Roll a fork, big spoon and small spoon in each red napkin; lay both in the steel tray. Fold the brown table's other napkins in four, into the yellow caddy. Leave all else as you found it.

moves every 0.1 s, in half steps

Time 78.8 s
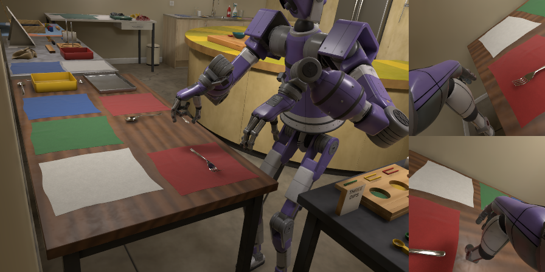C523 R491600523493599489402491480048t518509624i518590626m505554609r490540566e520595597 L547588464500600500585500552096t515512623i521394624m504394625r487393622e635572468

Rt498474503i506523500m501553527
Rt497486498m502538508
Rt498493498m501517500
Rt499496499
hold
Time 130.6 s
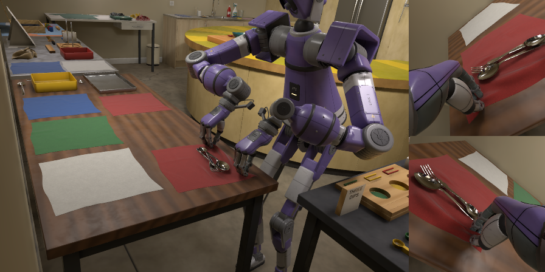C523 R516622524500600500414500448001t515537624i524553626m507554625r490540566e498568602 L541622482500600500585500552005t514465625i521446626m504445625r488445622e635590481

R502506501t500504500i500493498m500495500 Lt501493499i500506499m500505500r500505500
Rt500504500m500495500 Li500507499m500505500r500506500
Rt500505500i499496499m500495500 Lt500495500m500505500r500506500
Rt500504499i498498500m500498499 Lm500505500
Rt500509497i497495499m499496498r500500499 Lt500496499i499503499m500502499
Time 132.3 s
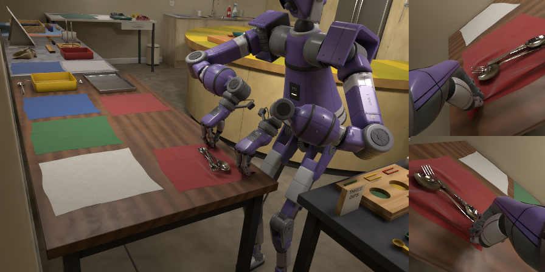C523 R516622524500600500414500448000t515539625i525549625m506550626r490542556e498568602 L541623482500600500585501552000t515460625i521450626m504453625r488453622e635590481

Rr500501499
hold
hold
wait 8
R501502503 L502502501
R499498502 L501496498
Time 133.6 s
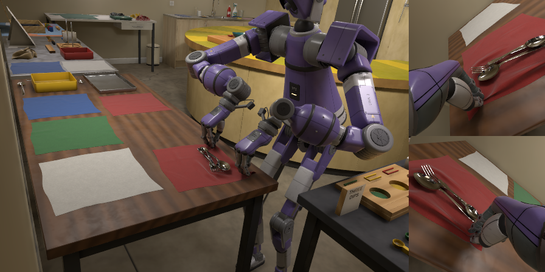C523 R516622524500600500414500448000t515539625i525549625m506550626r490543556e498568602 L541623482500600500585500552000t515460625i521450625m504453625r488453622e635590481

R498490499 L499488497
R498484499 L498482499
R498482499 L498482499
R496482498 L495482497
R493482496 L491482495
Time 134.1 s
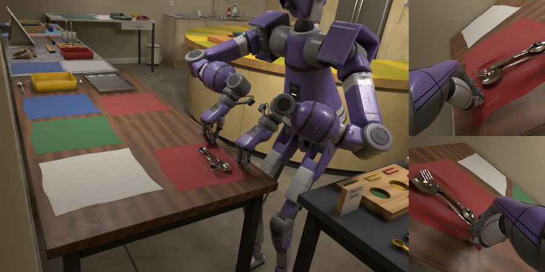C523 R516618524500600500414500448000t515539625i525549625m506550626r490543556e497567602 L540618481500600500585500552000t514457624i521451625m504453625r488453622e633589480

R491484495 L491484495
R493488496 L493488496t502497499i499501499m500498500r500496500
R495492497 L495492497
L498496499t501499500i500501500
Lt501498499
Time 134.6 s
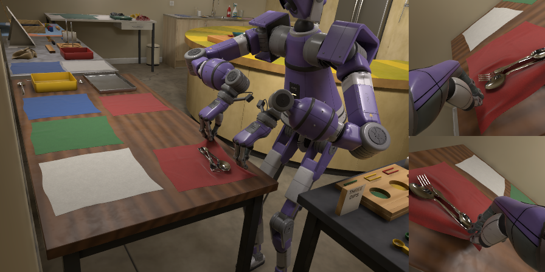C523 R514615523500600500414500448000t515539625i525549625m506550626r490543556e497565602 L539615480500600500585500552000t514458624i521451625m504451625r488449622e631589479

hold
Lt501498499i500500499
Li500501499
Li500498500
Lt500503501i501493502m499496501r500501499
Lt500518503i503471504m499484504r502509491
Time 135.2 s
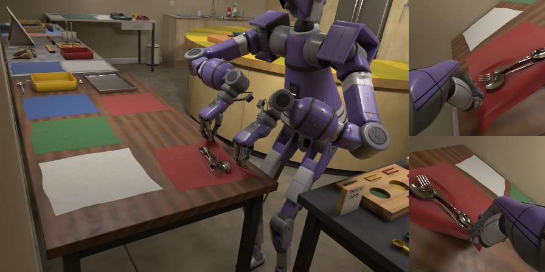C523 R514615523500600500414500448000t515539625i525549625m506550626r490543556e497565602 L539615480500600500585500552000t514460624i522448626m504448626r488450621e631589479

Lt498536503i503460503m499465505r503517472
Lt501541500i502453497m502457501r502512455
Lt502533497i500469496m503462497r501502459
Lt502522495
Li500491497m501489497
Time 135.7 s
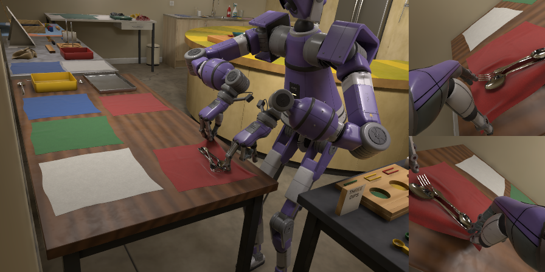C523 R514615523500600500414500448000t515539625i525549625m506550626r490543556e497565601 L539615480500600500585500552096t515509624i524398625m506397627r491462569e631589479

Lt500506498r500498497
Lt500502500r499498497
hold
Lr500499499
L498500499t500497501i500506501m500502500
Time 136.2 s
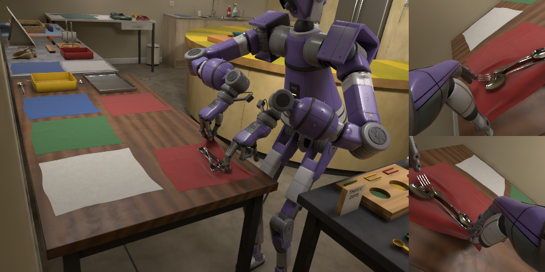C523 R514615523500600500414500448000t515539625i525549625m506550626r490543556e497565601 L539615480500600500585500552096t515513623i524394624m506394625r490460566e631589479

L499498497t500492502i500512502m500508500
L498498495t500487501i500515501m500512500
L498498495500502500500t500488501i500513500m500512500
Lt500490500i500511500m500512500
Lt500490500i500512500m500512500
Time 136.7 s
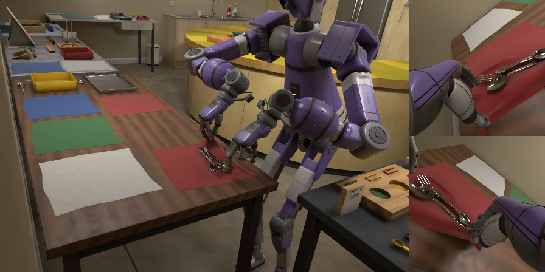C523 R514615523500600500414500448000t515539625i525549625m506550626r490543556e497565601 L538615479500600500586500551068t515496625i524415626m506411625r490460566e631588479

L502502501t500490500i500505500m500512500
Lt500490500i500505500m500505500
L500504500t500497500i500503500m500505500
Lt500498500m500504500
L500504500t500497500
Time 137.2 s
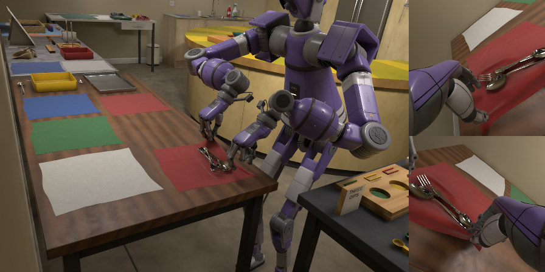C523 R514615523500600500414500448000t515539625i525549625m506550626r490543556e497565601 L538616479500600500586500551050t515487625i524422626m506422625r490460566e631588479

L500506500t500500499m500501500
L500506500t500496499i499503499m500502499r500500499
L500506500t500498500i499500500m501500500r499500500
L500506500i500499500
L500506500m500499500r500500501
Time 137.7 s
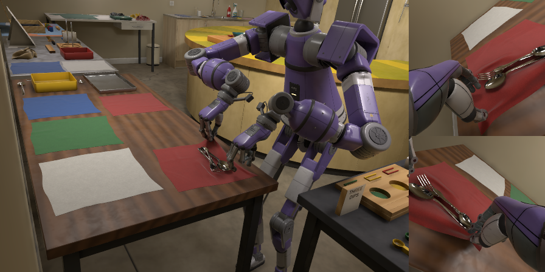C523 R514615523500600500414500448000t515539625i525549625m506550626r490543556e497565601 L538617479500600500586500551046t515483624i523423625m507423625r489460566e631589479

L500506500
L500508500
L500510500
L500508500
L500508500
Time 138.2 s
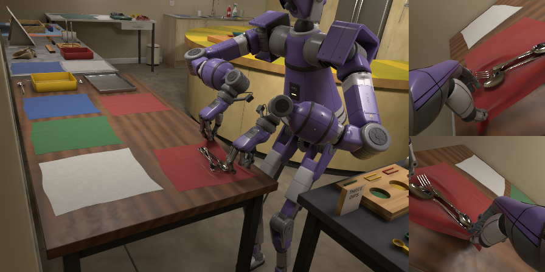C523 R514615523500600500414500448000t515539625i525549625m506550626r490543556e497565601 L538619479500600500586500551046t515483625i524422625m506423625r490460566e632589480

L500506500
hold
hold
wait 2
L500510500
L498518499
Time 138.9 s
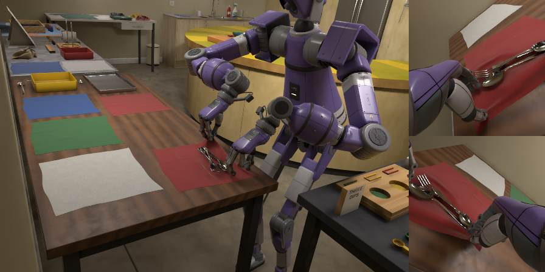C523 R514615523500600500414500448000t515539625i525549625m506550626r490543556e497565601 L538621479500600500586500552046t515483625i524422625m506423625r490460566e632590480

L498518499
L498512499
L500510500
hold
hold
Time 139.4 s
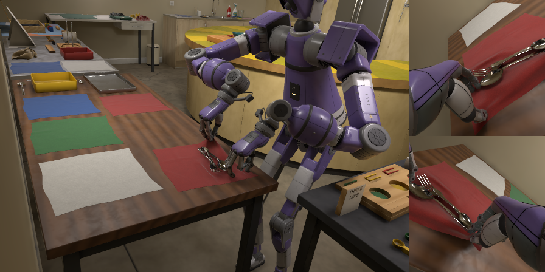C523 R514615523500600500414500448000t515539625i525549625m506550626r490543556e497565602 L538623479500600500586500551047t514484624i524422625m506423625r490460566e632590481

L500508500
Lt501499500
hold
Lt502499500
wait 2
Lt501495500i500505500m500504500
hold
Li500505500m500504500
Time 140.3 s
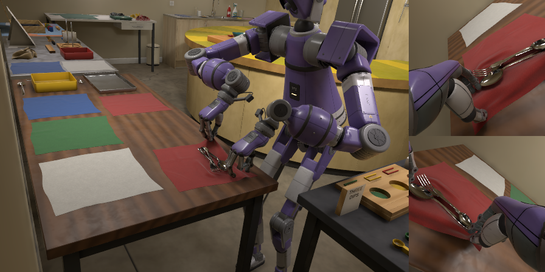C523 R514615523500600500414500448000t515539625i525549625m506549626r490543556e497565602 L538623479500600500586500551042t514483624i524426625m506426625r490460566e632590481

Lt501495500i500505500m500504500
Li500505500m500504500
Lt501495500i500505500m500504500
L503506499t501495500i500505500m500504500
Lt501495500i500505500m500504500
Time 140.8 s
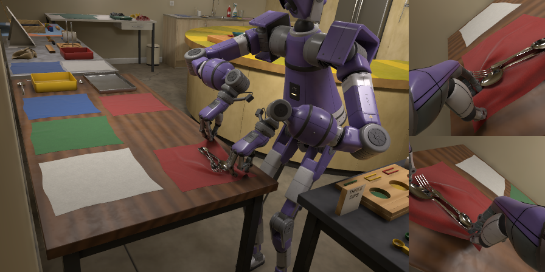C523 R514615523500600500414500448000t515539625i525549625m506549626r490543556e497565602 L538623479500600500586500551033t515480625i524433625m506432625r490460566e632590481

L501508498t500494500i500505500m500504500
Lt500494500i500506500m500504500
Lt500494500i500506500m500504501
L500508500t500493500i500506500m500504501
Lt500493500i500506500m500505500
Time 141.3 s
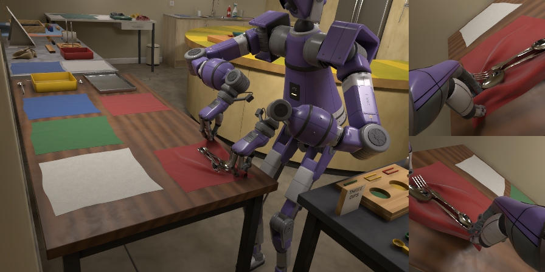C523 R514615523500600500414500448000t515539625i525549625m506549626r490543556e497565602 L538622479500600500586500551020t514475625i524441626m506439626r490460566e632590481

Lt501493500i500506500m500506500
Lt501493500i499507500m500506500
L501508498t501492499i499507499m500506499
Lt501492499i500508498m500506499
Lt500493500m500505500
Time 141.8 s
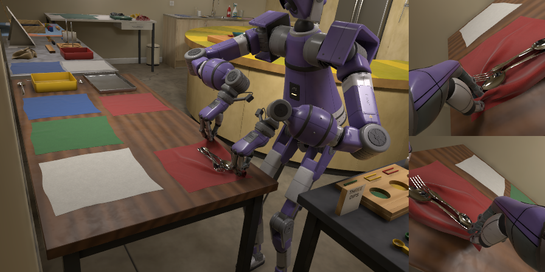C523 R514615523500600500414500448000t515539625i525549625m506549626r490543556e497565602 L538623479500600500586500551002t515466624i524451625m506448625r490460566e632590481

Lm500504500
Lt500494500m500505500
Lt500493499i499502500
L501508498t501492498m500502499r500500499
Lt501487496i498504499m500504498r500500497
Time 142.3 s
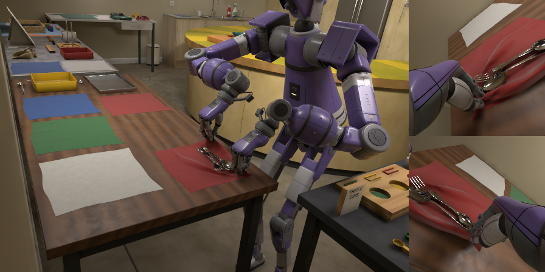C523 R514615523500600500414500448000t515539625i525549625m506549626r490543556e497565602 L538622479500600500586500551000t515463625i525451625m506451626r490460566e632590481

L501506498t501484495i497506498m499506497
L500506500m499506497r500500497
Lr500500497
L501508498r500500497
Lr500500497
Lr500499497
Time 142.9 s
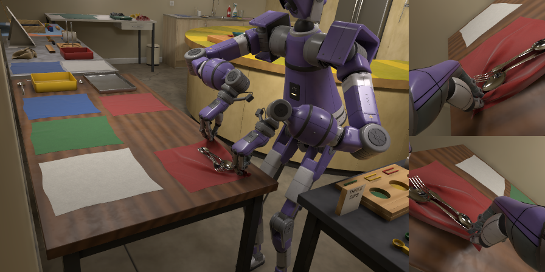C523 R514615523500600500414500448000t515539625i525549625m506549626r490543556e497565602 L538622479500600500586500551000t515463625i523451625m506452626r490460560e632590481

hold
Lr500499497
Lr500499498
hold
Lr500499499
Lr500499499
hold
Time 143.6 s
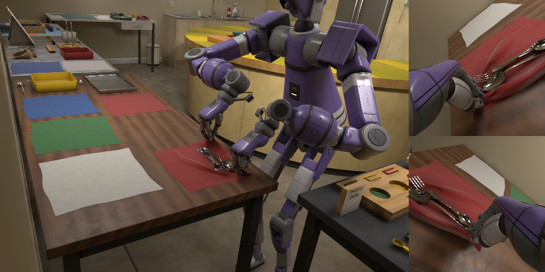C523 R514615523500600500414500448000t515539625i525549625m506549626r490543556e497565602 L538622479500600500586500551000t515463625i523451625m506452626r490457556e632590481

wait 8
R498498499 L501502498
L501496498
R496496498 L498488499500498500500
R496496498 L498482499
R494496499 L498480499
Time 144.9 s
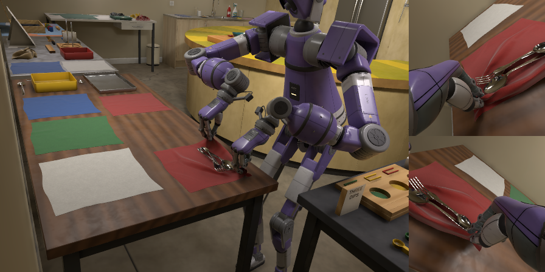C523 R513615523500600500414500448000t515539625i525549625m506549626r490543556e496565601 L538620479500600500585500552000t515462625i523451625m506452626r490457556e631590480

R495496497 L498480499499500497500
R495496497 L496480498
R495496497 L495482497
R495494497 L496480495
R495494497 L493480496
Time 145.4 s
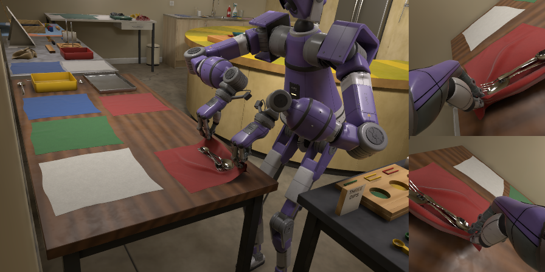C523 R512613522500600500414500448000t515539625i525549625m506549626r490543556e496564601 L537615478501600500585499552000t515462625i523451625m506452626r490457556e629589479

R493494496 L493482496
R493494496 L493484496
R495496497 L495486497
R496498498 L496492498
L496496498
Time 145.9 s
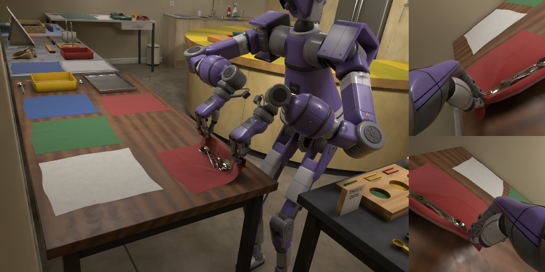C523 R510612521500600500414500448000t515539625i525549625m506549626r490543556e496563601 L535611477501600500585499552000t515462625i523451625m506452626r490457556e626588478

hold
L500500500
R500500500
hold
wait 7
R495500497504500497500 L496500498501500498500
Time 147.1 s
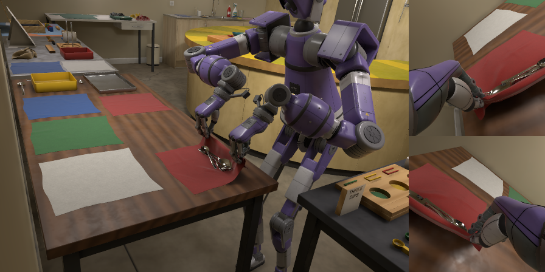C523 R510612521500600500414501448000t515539625i525549625m506549626r490543556e496563601 L535611477501600500585499552000t515462625i523451625m506452626r490457556e626588478

R489502494506500494500e497488496 L491500495505500496500
R485502490506498489500 L489502492507500490500
R483502489507498488500 L487504491507500488500
R482504491507500488500 L484504491507500488500
R482504491507500488500 L484504491507500488500
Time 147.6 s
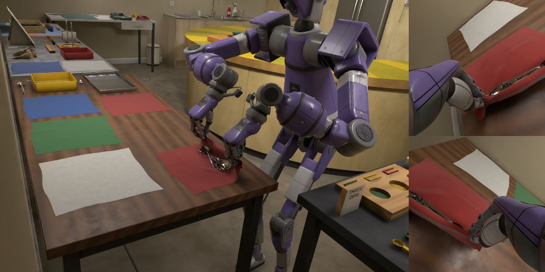C523 R506613519510599507415512448000t515539625i525549625m506549626r490543556e495561600 L532612475511599506585488552000t515462625i523451625m506452626r490457556e619586477

R481506490508500489500 L485504490507500488500
R483506489508500489500 L485506490509500487500
R483506489508502486500 L483506489509498487500
R482506491508500486500 L484508491508500486500
R482510491508500486500 L484510491508500486500
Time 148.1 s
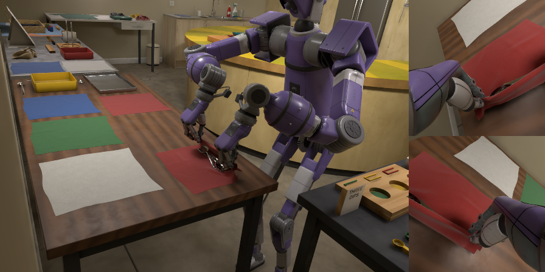C523 R502614516523596515418527450000t515539625i525549625m506549626r490543556e496560597 L528613473524596514582473550000t515462625i523451625m506452626r490457556e609584477

R482510491508500486500 L484510491508500486500
R485512490508500486500 L485510490508500486500
R485512490508500486500 L487510491509500487500
R488510493506500489500 L489510494507500490500
R493506496504500493500 L493506496504500493500
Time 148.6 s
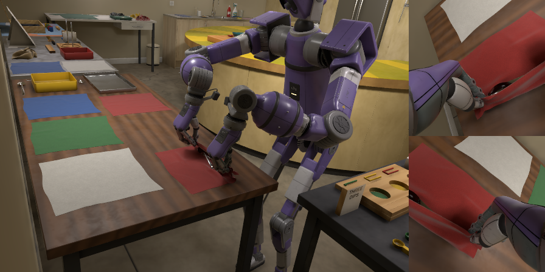C523 R499617514534592521422540452000t515539625i525549625m506549626r490543556e497560592 L525616471534592521578460548000t515462625i523451625m506452626r490457556e600581478

L496502498
hold
R500500500
hold
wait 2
R496500498503500499500 L496500498501500498500
